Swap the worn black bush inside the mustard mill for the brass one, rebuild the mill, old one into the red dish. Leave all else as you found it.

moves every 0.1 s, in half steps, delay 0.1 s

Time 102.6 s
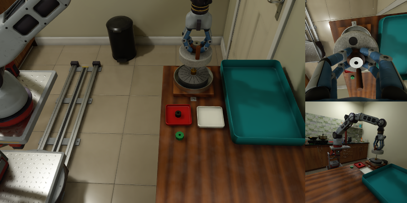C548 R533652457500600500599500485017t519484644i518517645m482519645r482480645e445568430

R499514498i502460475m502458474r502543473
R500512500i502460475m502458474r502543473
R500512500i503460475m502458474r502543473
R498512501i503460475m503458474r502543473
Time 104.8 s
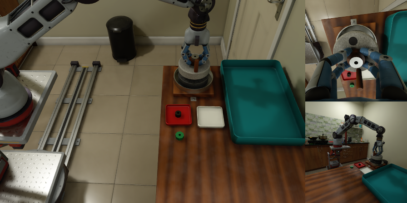C548 R533669457500600500599500485017t519484645i518517645m482519645r482480645e448573431

R500516500i503462476m503460475r503542474
R500512500i503463477m503460476r503541475
R500506500i503462476m503459475r503542474
Ri503462477m503459475r503542474
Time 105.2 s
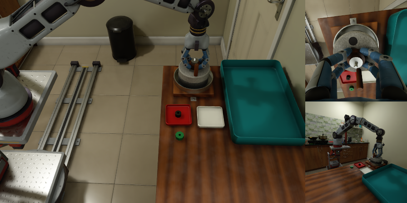C548 R533674457500600500599500485017t519484645i518517645m482519645r482480645e449575431

Ri503462476m503459474r503542473
Ri503462476m503459474r503542473
Ri503462476m503459475r503542473
Ri504462476m503459475r503542473
Ri504462476m503459474r503542473
Ri504462476m504459474r503542473
Ri504462476m504459474r503542473
Ri504462476m504459474r504542473
Ri504462476m504459474r504542473
R499504498t499512495i502479490m502477490r502524489
Rt500499500i500499500m500499500r500501500
Ri500501500m500501500r500500501
R498502501r500499500
Rt499500500i500500499
Rt499499500i500500499m500500499r500500499
Rt499495500i500504500m500503500r500497500
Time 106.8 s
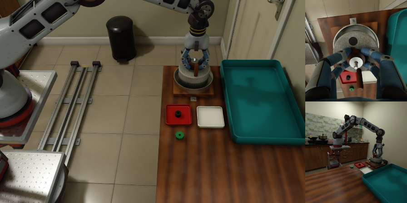C548 R533674457500600500599500485023t519481645i518520645m482523646r482477646e450575431

Rt499491501i500509501m500507500r500493500
Rt499489501i500510501m500508501r500492500
Rt500494501i500507501m500505501r500496500
Ri500502501m500501501r500499501
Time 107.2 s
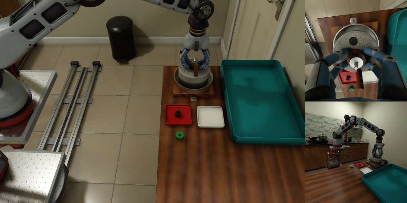C548 R533674457500600500599500485041t518471646i518528646m482529646r482471646e450576431

hold
R500486500
R500464500
R500440500
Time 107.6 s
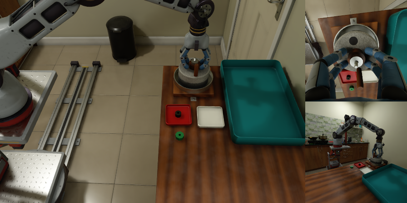C548 R533672457500600500599500485042t519471646i518529647m482529647r482471647e449575431

R500426500
R498428490500492500500
R493446471500480500500
R487470456501472502500
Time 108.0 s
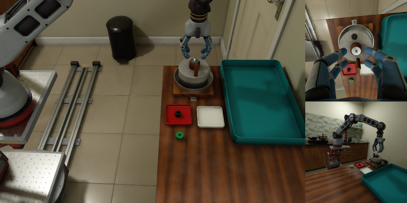C548 R532658455500600500599500490042t519471646i518529647m482529647r482471647e446569430

R486488447500466500500
R486500446500462500500
R483502444500462500500
R485506444500462500500
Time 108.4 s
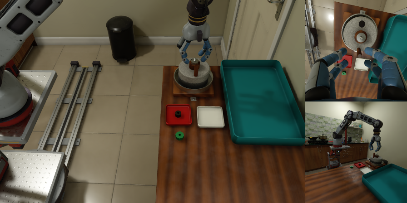C548 R529655444501600500599499515042t519471646i518529647m482529647r482471647e443562424

R486506446500462500500
R486510446498462501500
R485512448498462501500
R485516448501462502500
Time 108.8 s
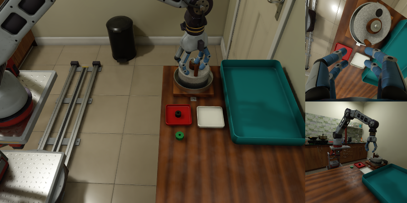C548 R526657432501600500590500543042t519471646i518529647m482529647r482471647e441558418

R486516447500462500500
R486520447500462500500
R485522450500462500500
R485526450500462500500
